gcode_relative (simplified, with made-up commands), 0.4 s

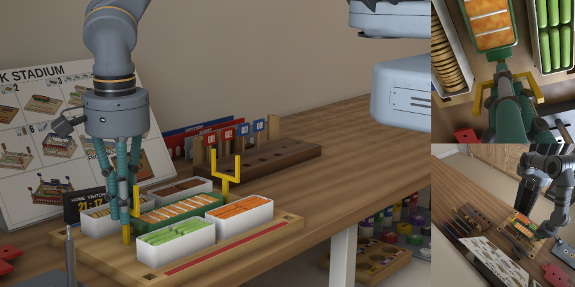R 452 388 76, 1 -3 -100, -87 -50 1, 13. Base. Camera -331 960 456, 68 -68 -27, -71 -71 0

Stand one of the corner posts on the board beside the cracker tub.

G91 G1 X0.3 Y-0.1 Z-0.3 A-0.2 B-0.2 C0.0 S29.7
